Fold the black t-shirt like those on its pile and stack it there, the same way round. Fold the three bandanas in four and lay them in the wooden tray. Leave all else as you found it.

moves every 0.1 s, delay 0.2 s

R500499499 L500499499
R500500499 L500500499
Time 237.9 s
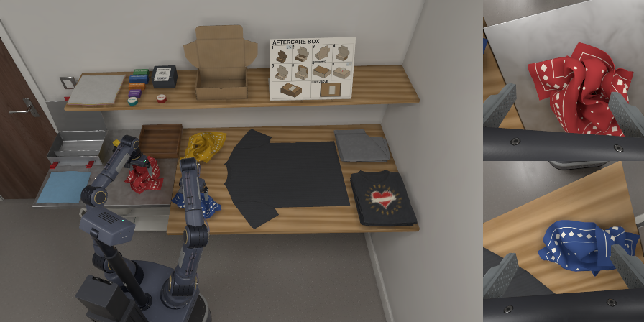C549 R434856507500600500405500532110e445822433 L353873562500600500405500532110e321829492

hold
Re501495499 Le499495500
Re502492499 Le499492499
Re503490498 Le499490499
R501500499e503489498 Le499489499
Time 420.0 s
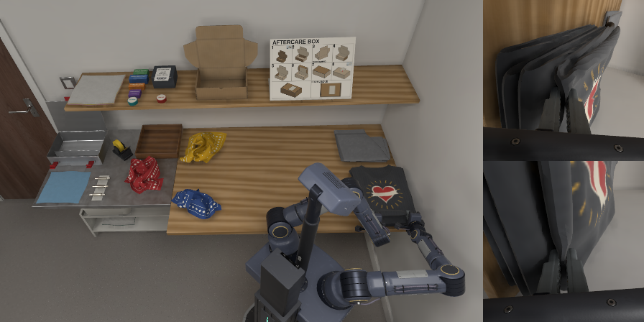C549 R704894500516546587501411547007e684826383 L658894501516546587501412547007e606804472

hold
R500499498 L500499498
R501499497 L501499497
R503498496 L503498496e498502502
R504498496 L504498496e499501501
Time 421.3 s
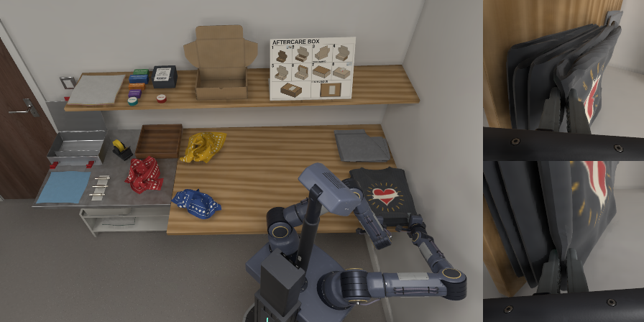C549 R704893496516547587501412547007e684825379 L658893497516547587502412547007e606804471

hold
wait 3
L498500499
hold
hold
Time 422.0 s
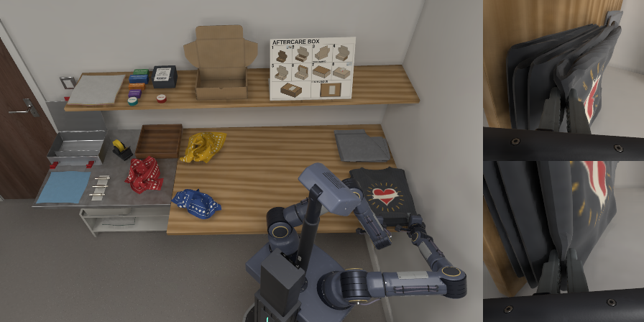C549 R704893496516547587501412547007e684823380 L658893497516547587502412547007e606804471

hold
R500498499500500500519 L499498498500499500519
R499497499 L499496498
R499495499 L500494499501500500500
R499494499501499500500 L501494499
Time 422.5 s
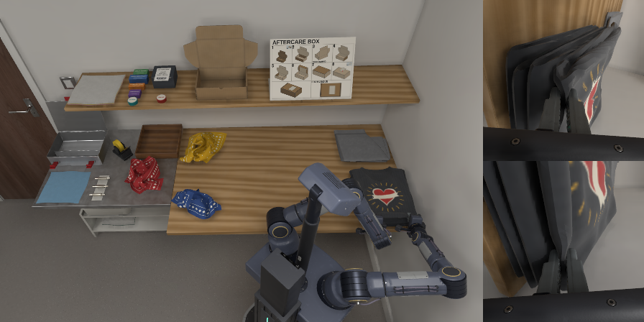C549 R704893496516547587502412547007e684823380 L658893498515547587501412547009e606804471

hold
L500498499
R499498499
hold
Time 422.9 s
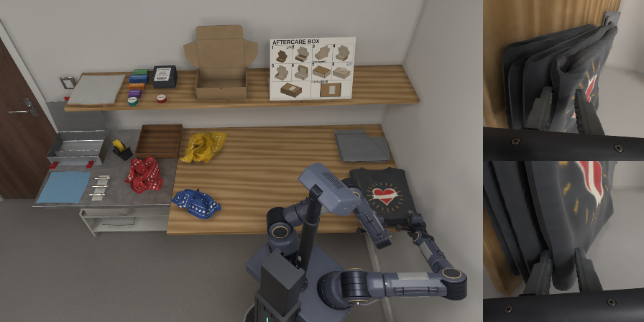C549 R704892496516547587501412547026e684824379 L658891497516546587501412547026e605803471

R502498498 L502499498
R505497496 L505498496
R510497492 L511498492
R515498489 L516498488
R517499487 L517498487
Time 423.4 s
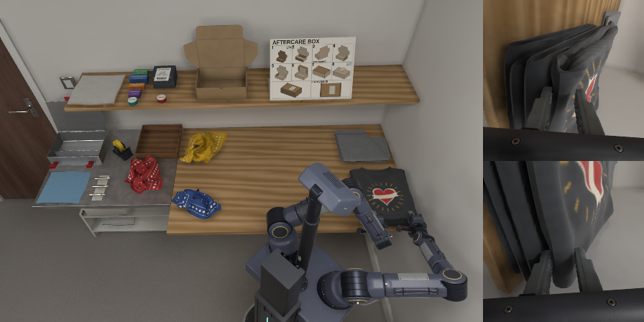C549 R704891495516547587501412547026e683824377 L658891496516546587501412547026e605803470

R515498487 L515498488
R510495488499500498500 L511495488499500498500
R508492489497500496500 L507492489497500496500
R505487490496500495500 L505487491497500494500
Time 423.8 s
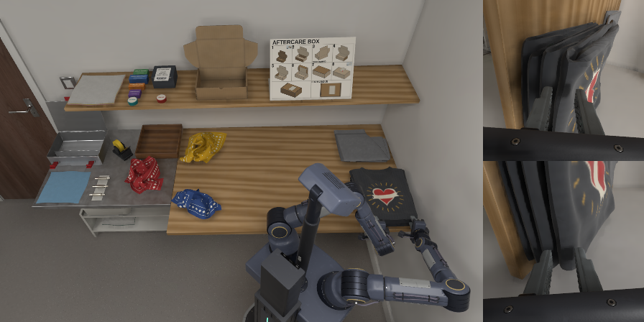C549 R704891487516547587501412547026e682825368 L658890488516546587501412547026e606804465

R504484491496500495500 L504484491497499494500
R503483493497500495500 L504483492497500495500
R502483494498500496500e498485493 L502484494497500496500
R500487495498500497500e500492495 L501488496
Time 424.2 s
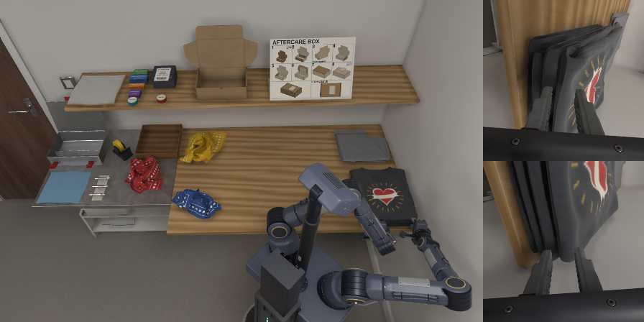C549 R702886482516554583501416554026e679815367 L656886483516553583500416554026e603798466

R501491497e500495497 L500491497499500499500
R499495498 L499495498499500499500
R499498499
hold
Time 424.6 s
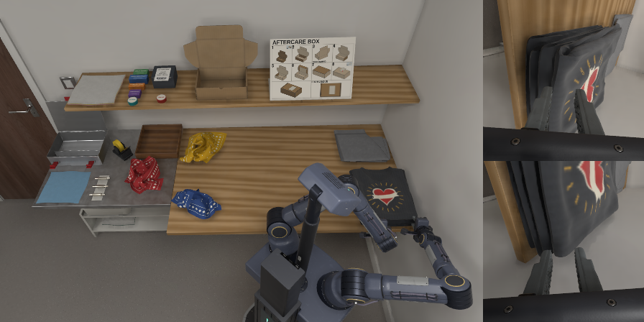C549 R702881480516558580501419558026e676810366 L655881481516558580501419558026e599794468

hold
R500498496499499498500 L496498497500499499500
R501497492499497496500 L492497495499497497500
R501496488498495494500 L485496493498495494500e482493501
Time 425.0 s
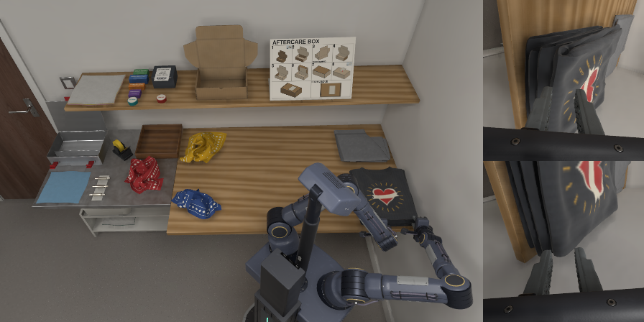C549 R702880480516558580501419558026e676809366 L655880482515558580501419559026e599793469

R501495485498494493503 L481496491498494492503e475490501
R502494480497492491500 L475495488497492491500
R503494477496491489504 L472494486496491490504
R503493476496490489500 L469493486496490489500
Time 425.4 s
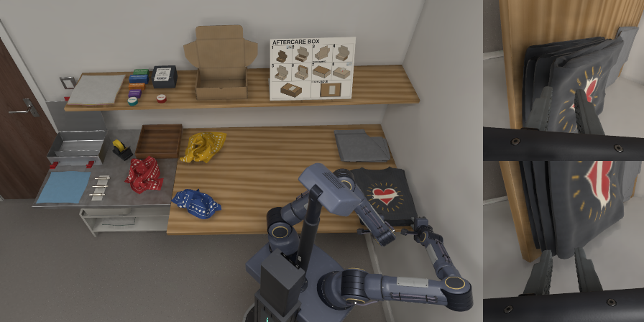C549 R698879478512564576496424565026e675808364 L650879485512564576495424565026e595790475

R503493477496490489500 L470494486496490489500
R503493476496490488500 L470494486496490488500
R503493476496490488500 L470494485496491488500
R502494476496490489500e497491495 L470493485496491489503
